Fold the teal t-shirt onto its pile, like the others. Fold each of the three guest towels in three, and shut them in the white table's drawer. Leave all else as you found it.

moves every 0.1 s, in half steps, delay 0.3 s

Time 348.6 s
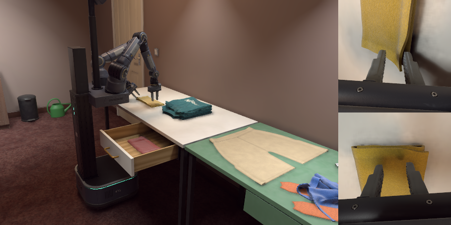C520 R474666791502600502422503437038e445536772 L432669831552578535436563456030e419556843

R500500502500472500500 L500486500482474504504
R500500502500470500500 L502486500482472504500
R502500504500468500503 L502488500482472504503
R502500504500468500500 L504488502480472504500
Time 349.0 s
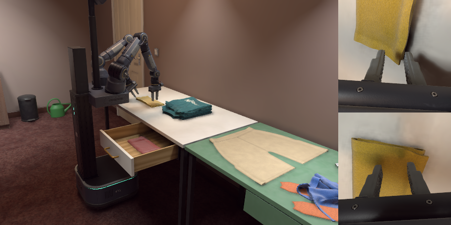C520 R474666791500600499436500423038e447537772 L431666830542585531439551440034e412546842

R502500504500470502504 L506488502480472504500
R500500504500468500500 L506490500480470504500
R500500502502468500504 L506492500480470504505
R500502502502468500500 L508494502480472504500
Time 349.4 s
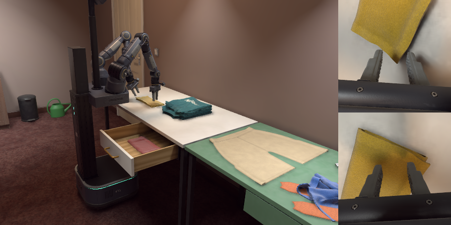C520 R475667792500600499457499410038e449537771 L431664830533591526452539422037e406539843

R500502502500468500500 L508496502482472504500
R498502502500470500500 L508498502484470504500e504488480
R498502500500472500500 L508502504488468504500e510492478
R500502500500472500500 L510502506490466504500
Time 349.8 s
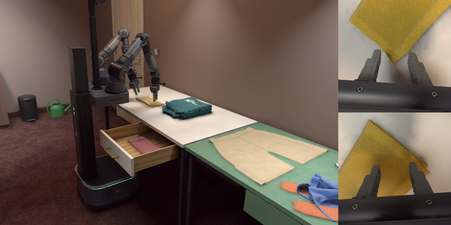C520 R475667793500600500483500401044e452537769 L434662831524596517473523407042e401533841

R500502500500472500503 L510504506490466506503
R498502502500472500500 L510506506492468506500
R498502502500474500500 L510508506492468506504
R500504500500474500500 L512508508490468504500
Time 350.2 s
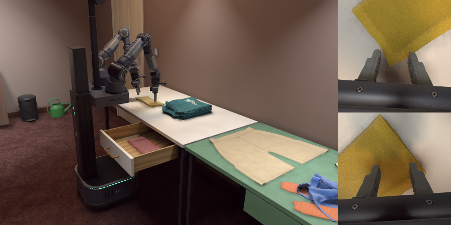C520 R475668794500600500502500400044e453538769 L436663832517598514494515401042e403532838

R500504500500474500503 L514508508490470504500
R498504500500476500500e516506494 L514510508492470504500
R498504500500476500500 L512512506492472504500
R498504500500476500500 L514512506492474504500
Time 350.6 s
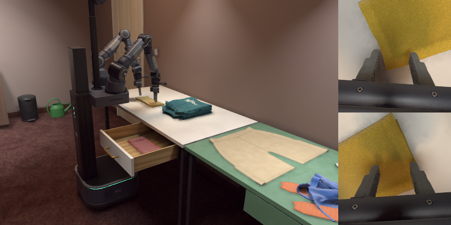C520 R475669794500600500523500403048e455539768 L439665834510599510518508402046e403535841

R498504500500478500500 L514512508492474504503
R498504500500480500500 L514512508492474504500
R498504500500480500503 L514514508492476504504
R498502500500482500500 L514514508494478504500
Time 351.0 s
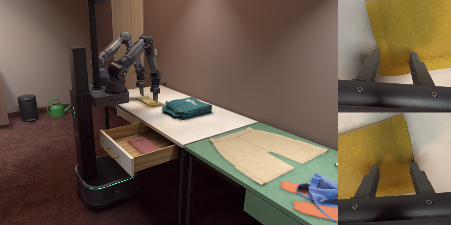C520 R475670795500600499542499409048e458540767 L443668835504600505540503408046e404541847

R500502498500484500500 L512512506496480504500
R498502498500490500500 L506506502498488502500
hold
R498498500
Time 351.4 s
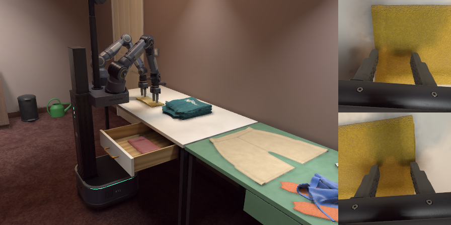C520 R475671795500600499555499416050e460541766 L446671837500600501555500417050e406546850

hold
hold
hold
R500504498 L500504498
R498510498502500500500 L500512498
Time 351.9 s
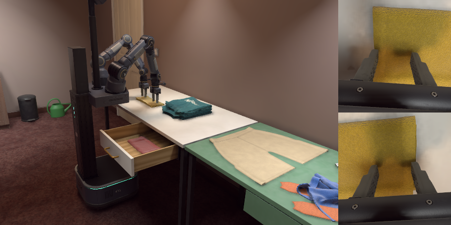C520 R475671795500600499556499417051e460541766 L446671837500600500557500418050e406546851

R498516498 L498516498
R500520496 L498518498
R500520496 L498518498
R500518498 L498518496498502500500
R498514498502500500497 L498514496
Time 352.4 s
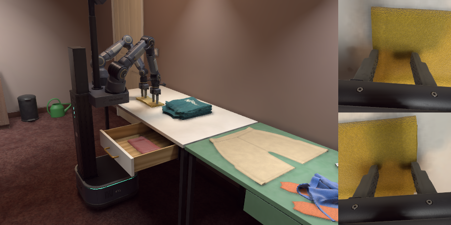C520 R475673795500600500556500417051e460543767 L446674837500600500557500417050e407548851

R498508498
R498504498500498500490 L498504498500500500500
R498504498498498500490
hold
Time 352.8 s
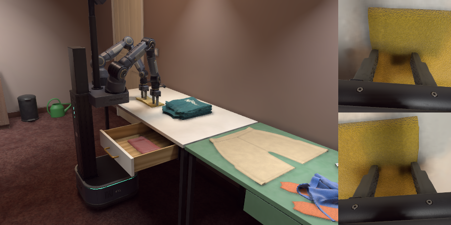C520 R475677795500600501556501417051e462545768 L446677837500600500556499417050e409551851

R500504496500500500508
hold
hold
R498504498500500500493 L500504496500500500490
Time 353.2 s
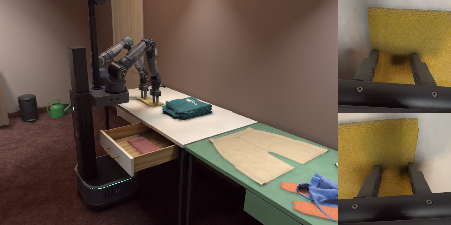C520 R475677795500600500556500417042e462546768 L446677837500600500556499417050e409551851

R496504500 L500504494500500500490
R494502502498500500490 L502504492500500500490
R494504504498500500490 L502504492
R494504504500500500490 L502504492
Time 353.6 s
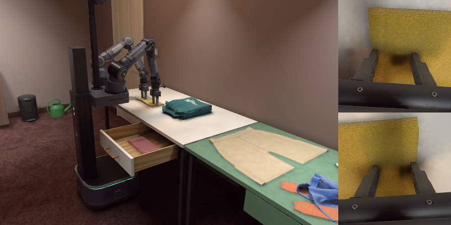C520 R475677795500600501556501417049e462545768 L446677837500600500556500417050e409550851

R494504504 L502504492500500500490
R494504502500500500490 L502504492500500500490
R494504502 L502504494500500500490
R496504500498502500490 L500504494500500500490
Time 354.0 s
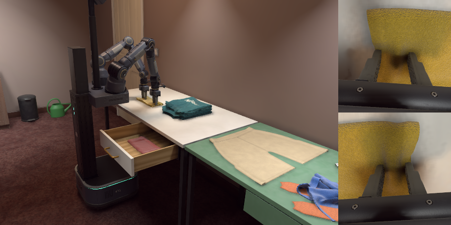C520 R474677796500600501556500417030e461546769 L447677836501600500556500417040e410550850

R494504502498502500490 L500504494500500502490
R496506500500500500492 L500506494500500502490
R494504502 L500506494500500500491
R494504502500500500493 L500504494500500500492
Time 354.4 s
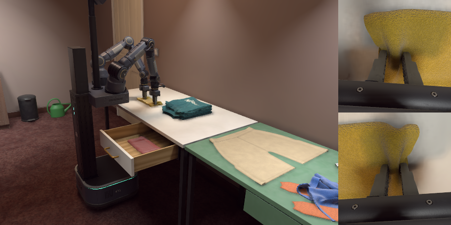C520 R473677797500600500556500417016e460546770 L448677835501600500556499417019e410551849

R494506502498500500493 L500504494500500500493
R494504502500500502494 L502504492500500500493
L500504494500500500494
hold
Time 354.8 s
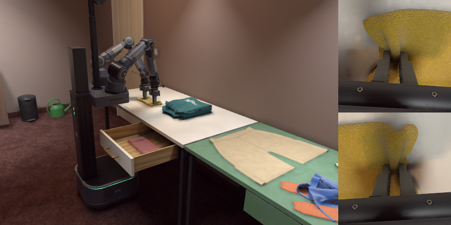C520 R473677798501600501556500417013e459546771 L449677834501600500556499417013e411551849

hold
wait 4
R496490500 L498490496
R496476498 L498476496
R496466498 L496464498
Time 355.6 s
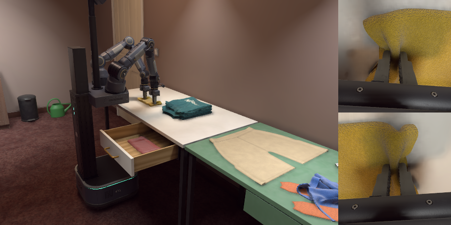C520 R472677798500600501556501417013e460546770 L449677833501600500556499417013e411551848

R496458498 L496456498
R496452498498502498500 L498454498
R498452496 L498454498500500502500
R498450498500500500500 L496452498
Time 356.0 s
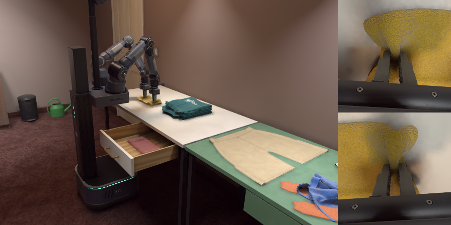C520 R472673798500600501556501417013e458542768 L449672833501600500556499417013e409547848

R498450498 L496450496
R498450498 L498450498
R498452498 L498452498
R496456496 L498456498
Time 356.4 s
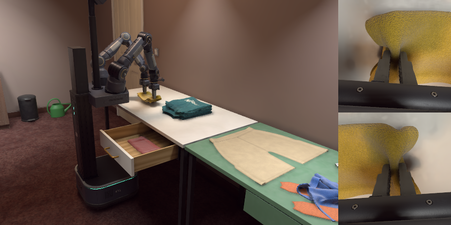C520 R472661798500600500556500417013e454533762 L448661833500600499556499417013e402539848

R496458496 L498458498
R498462498 L498462498
R500466498 L498466498
R500480498 L498480498
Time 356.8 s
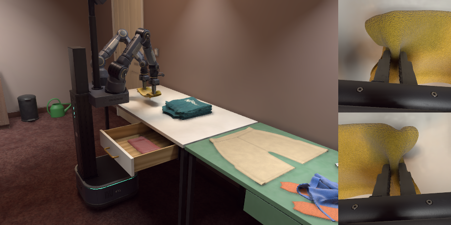C520 R471652798500600500556500417013e452528758 L448651833500600499556499417013e397534847

hold
hold
hold
R498498498
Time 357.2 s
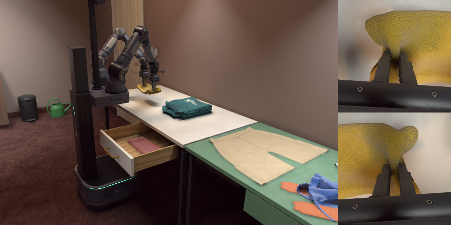C520 R471645798500600500556500417013e450524754 L448645832500600499556499417013e394531846

B499499500
B496496500
L498498498502498500500 B492491500
B487486500
B483482500
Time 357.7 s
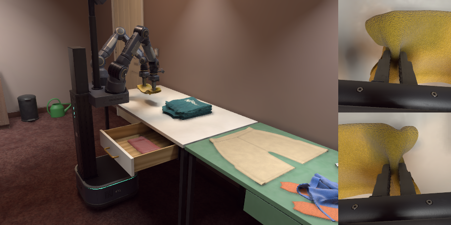C520 R471645798500600500556500417013e450524753 L448645832500600499556499417013e393531845

B479478499
B475473499
B471470500
B467466500
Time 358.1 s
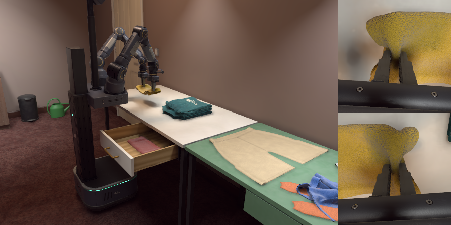C520 R470645790500600500556500417013e449524746 L447645825500600500556500417013e392531838

B465463499
B462459499
B458455499
B456454499
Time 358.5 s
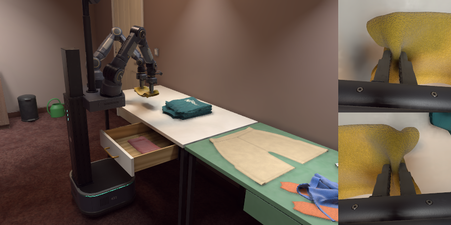C520 R467645772500600500556500417013e446524728 L444645807500600500556500417013e390531820

B454452499
B453450499
B452449499
B450447499
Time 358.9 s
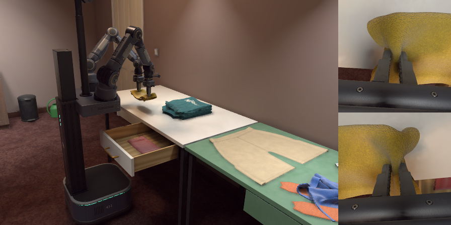C520 R463645742500600500556500417013e441524695 L439645777500600500556500417013e385531787

B450447499
B450447499
B451449499
B451449499
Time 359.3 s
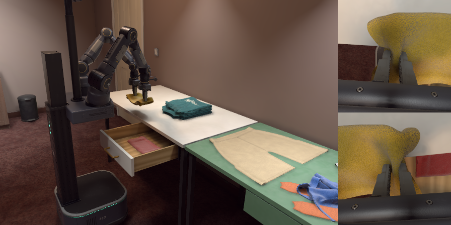C520 R458645711500600500555500417013e436524663 L435645746500600500556500417013e380531756

B453450500
B454451500
B456453499
B458456499
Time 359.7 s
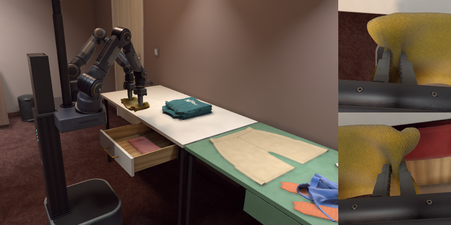C520 R453645684500600500555500417013e432524640 L430645719500600500556500417013e376531733

B461459499
B463461499
B468465499
B471469500
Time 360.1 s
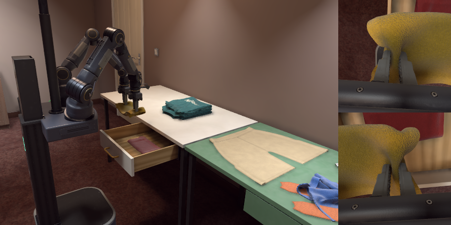C520 R448645652500600500555500416013e426524606 L425645687500600500555500417013e371531698

B475474500
B477477500
B481481499
B487485499
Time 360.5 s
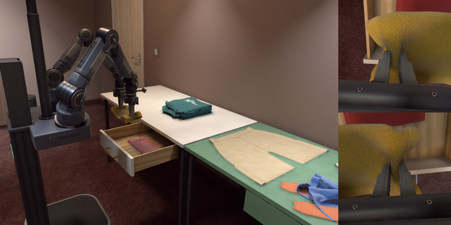C520 R446645634500600500555500416013e424524591 L423645669500600500555500417013e369531683

B491490500
B495495500
hold
hold
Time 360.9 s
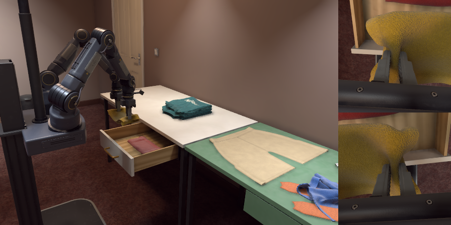C520 R443645622500600500555500416013e422524579 L420645657500600500555500417013e367531671

hold
hold
L498498498
Le500508508
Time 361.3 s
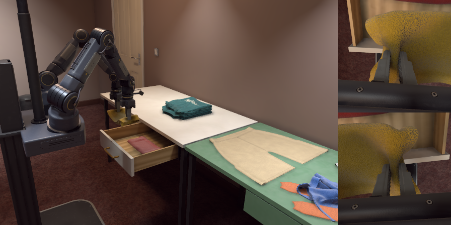C520 R443645620500600500555500416013e421524577 L420645655500600500555500417013e366531670

hold
hold
hold
hold
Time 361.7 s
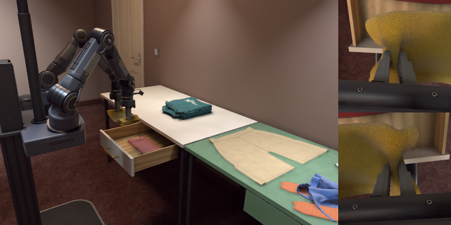C520 R443645620500600500555500416013e421524577 L420645655500600500555500417013e366531671

R504518500 L504518500
R510538502 L508538502
R514552504 L512550504
R514554504 L512554504
R512558502500498500500 L508558502
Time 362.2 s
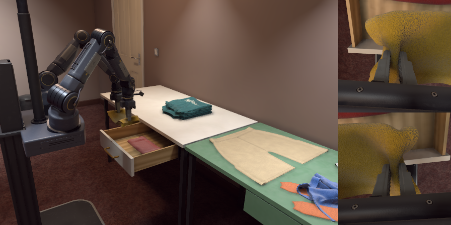C520 R444648620500600500555500416013e422525578 L421648655500600500555500417013e367532671

R510562500 L508560502
R510564500 L508562502500498500500
R508564500 L506566500
R508566498 L504568498
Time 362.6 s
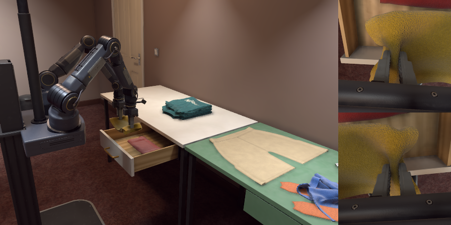C520 R447661621500600500555500417013e427533584 L424660656500600500555500417013e375540672

R506570496500498498500 L504570498e536554499
R504568496 L502568498e532554499
R500568496 L500568496e532554497
R498566496 L498566494e530552493
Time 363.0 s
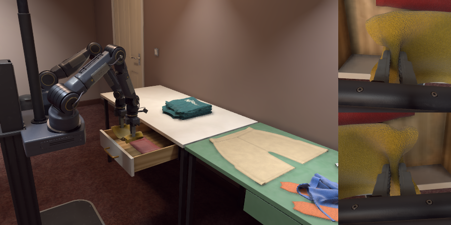C520 R449677621500600500556500417013e433547592 L425677656500600500556500417013e385553671

R496564494 L496562494e528550492
R494560492 L494558494e524548492
R494554492 L494556492e522546490
R492550492 L492552492e520546490
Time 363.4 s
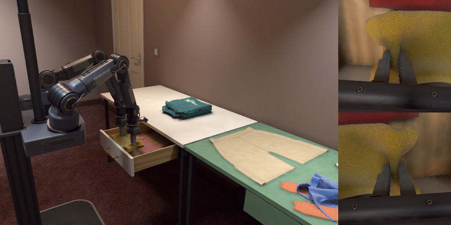C520 R449692620500600500556500417013e436560597 L425692656500600500556500417013e392564670

R492542494 L492542492e516536490
R494524496 L494522496e508522496
L496506498e502508500
Le500500500
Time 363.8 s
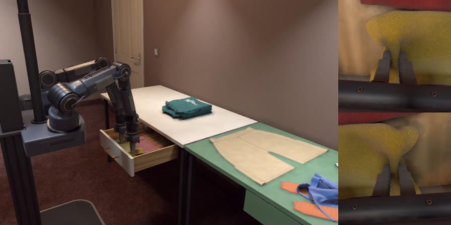C520 R448703619500600500556500417013e437567600 L424703654500600500556500417013e395571668

hold
hold
hold
R500502498 L500502500
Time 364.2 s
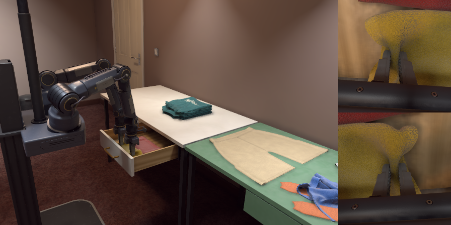C520 R447705619500600500556500417013e437570601 L424705654500600500556500417013e396574667

R500508498 L500508500502498500500
R500510500 L498510498
R498510500 L498508498
R498510498 L498510500
R498510498 L498510500
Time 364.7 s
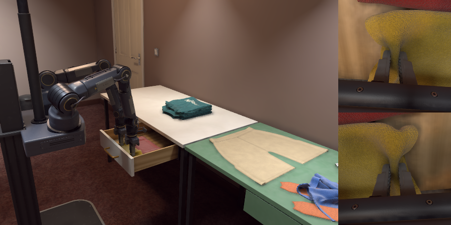C520 R448706619500600500556500417013e437572601 L424706654500600500556500417013e397575666

R500510498502500502500 L498510500
R500510498 L498510500
R500498498500500500500 L500498498
hold
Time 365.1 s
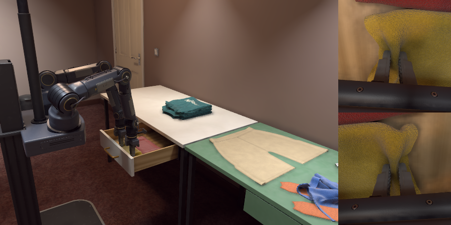C520 R448708619500600500556500417012e437573601 L424708654500600500556500417013e398576666

R498500500 L498500500
hold
hold
hold
